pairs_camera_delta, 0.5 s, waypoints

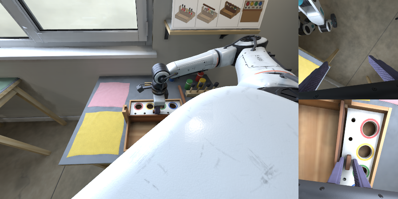R 43 67 579, 0 64 77, -3 -77 64, 28. L -457 281 142, 0 64 77, -74 51 -43, 128. Base. Head -42 50. Camera 551, 0 -64 -77

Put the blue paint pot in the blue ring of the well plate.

R: position x=+0 y=-31 z=-37 rotation rx=+0.1 ry=+0.0 rz=+0.0 | base forward=+0 left=+0 turn_left=+0.0
